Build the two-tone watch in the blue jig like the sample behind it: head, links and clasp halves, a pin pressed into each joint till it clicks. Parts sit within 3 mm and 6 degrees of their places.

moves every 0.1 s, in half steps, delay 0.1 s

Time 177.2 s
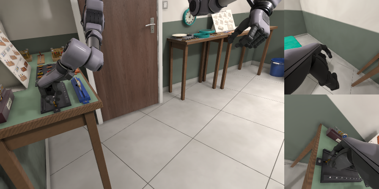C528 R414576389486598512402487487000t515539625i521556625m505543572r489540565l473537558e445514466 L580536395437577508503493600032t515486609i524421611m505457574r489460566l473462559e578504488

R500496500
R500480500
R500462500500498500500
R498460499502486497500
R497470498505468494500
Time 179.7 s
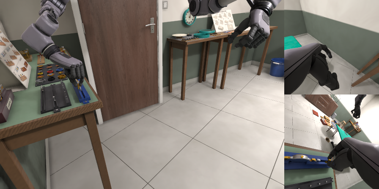C528 R432568408507599487600493503000t515539624i521556625m505543572r489540564l473537558e393493486 L580536395437577508503493600032t515486609i524421611m505457574r489460566l473462559e578504488

R503512510502484491500
R500504503
hold
hold
hold
hold
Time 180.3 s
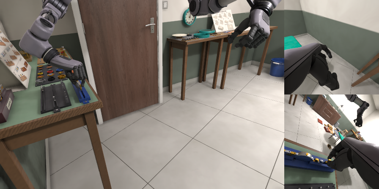C528 R433570410514598488598487513000t515539624i521556625m505543572r489540564l473537558e396495483 L580536395437577508503493600032t515486609i524421611m505457574r489460566l473462559e578504488

hold
R497508500502498491500
R494516501505496484500
R496516499504496488500
R498512499
R500508500
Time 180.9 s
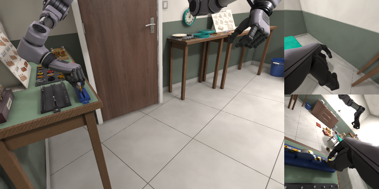C528 R433573410522597491597480515000t515539624i521556625m505543572r489540564l473537558e399497480 L580536395437577508503493600032t515486609i524421611m505457574r489460566l473462559e578504488

hold
R500500500500500500500
hold
hold
hold
